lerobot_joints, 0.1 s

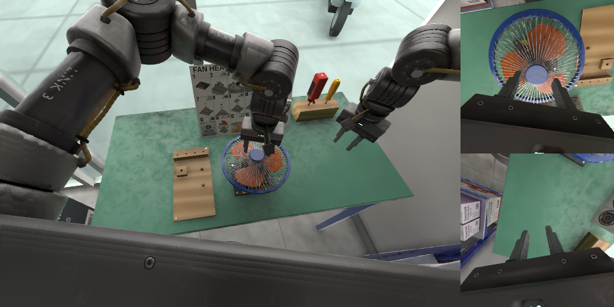R joints 107 41 -120 108 -69 7 15, 501 -310 212, 0 0 -100, 64 77 0, 34. L joints 100 -7 -109 93 -69 9 6, 451 -43 197, 0 0 -100, 9 100 0, 62. Torso joints 814. Camera 119 7 695, 53 6 -85, 11 -99 0
{"right_j1.pos": 107.5, "right_j2.pos": 40.6, "right_j3.pos": -119.5, "right_j4.pos": 108.3, "right_j5.pos": -69.0, "right_j6.pos": 7.1, "right_j7.pos": 15.3, "right_grip.pos": 31, "left_j1.pos": 100.5, "left_j2.pos": -7.5, "left_j3.pos": -108.5, "left_j4.pos": 93.5, "left_j5.pos": -69.5, "left_j6.pos": 9.2, "left_j7.pos": 5.5, "left_grip.pos": 56, "t1.pos": 813.8}

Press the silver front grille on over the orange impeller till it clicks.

{"right_j1.pos": 107.5, "right_j2.pos": 40.5, "right_j3.pos": -119.5, "right_j4.pos": 108.3, "right_j5.pos": -69.0, "right_j6.pos": 7.1, "right_j7.pos": 15.4, "right_grip.pos": 31, "left_j1.pos": 102.2, "left_j2.pos": -5.5, "left_j3.pos": -106.9, "left_j4.pos": 96.8, "left_j5.pos": -70.6, "left_j6.pos": 10.1, "left_j7.pos": 6.9, "left_grip.pos": 56, "t1.pos": 813.8}
